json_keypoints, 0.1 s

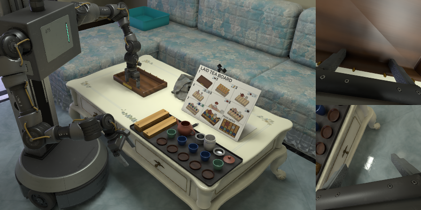R 559 -189 548, 47 14 -87, 13 -99 -9, 110. L 260 539 473, 0 0 -100, 88 -48 0, 109. Base. Camera 1032 -1145 1505, -28 79 -54, 94 33 0
{"right": {"points": [501.9, -206.2, 652.0, 550.2, -124.7, 553.7, 567.1, -253.1, 541.6]}, "left": {"points": [260.2, 538.9, 593.4, 316.4, 508.2, 473.2, 203.4, 569.8, 473.6]}, "base": [0.0, 0.0, 0.000]}

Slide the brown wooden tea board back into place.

{"right": {"points": [501.6, -205.4, 651.6, 549.9, -123.9, 553.4, 566.8, -252.2, 541.2]}, "left": {"points": [254.3, 493.1, 593.2, 310.4, 461.7, 473.2, 197.5, 523.5, 473.2]}}
